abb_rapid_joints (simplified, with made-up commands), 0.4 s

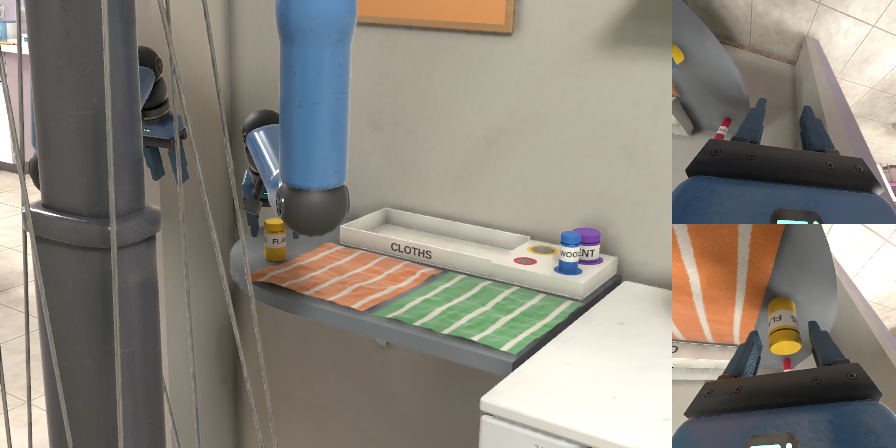R joints -46 -5 108 -10 -78 22, 395 60 60, 40 18 -90, -41 91 0, 66. L joints 18 -15 133 5 -101 -16, 376 289 135, 31 0 -95, 0 100 0, 48. Torso joints 775. Base. Camera -963 -854 569, 83 48 -29, 50 -86 1
T_ROB_R: MoveAbsJ [-46.1,-4.7,107.7,-9.5,-78.4,21.6], v10, fine, tool0;
T_ROB_R: g_MoveTo 66.0;
T_ROB_L: MoveAbsJ [17.7,-15.0,133.4,5.2,-101.2,-15.8], v10, fine, tool0;
T_ROB_L: g_MoveTo 48.2;
Set_torso [775.3];
Set_base [0.0,0.0,0.0];

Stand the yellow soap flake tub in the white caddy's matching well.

T_ROB_R: MoveAbsJ [-46.1,-4.7,107.6,-9.5,-78.4,21.6], v10, fine, tool0;
T_ROB_R: g_MoveTo 0.2;
Set_base [-0.2,-0.1,0.0];
